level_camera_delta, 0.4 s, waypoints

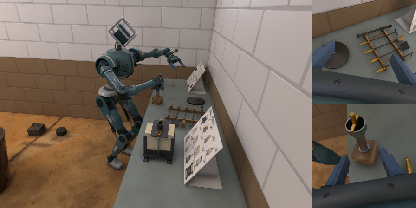R 36 647 1629, 7 61 79, 100 0 -9, 61. L 224 485 1770, 56 55 -62, -74 0 -67, 110. Base. Camera 826, 1 44 90, 100 -2 0

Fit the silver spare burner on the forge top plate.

R503518529500486500500 L500500500500500500500 B500500500
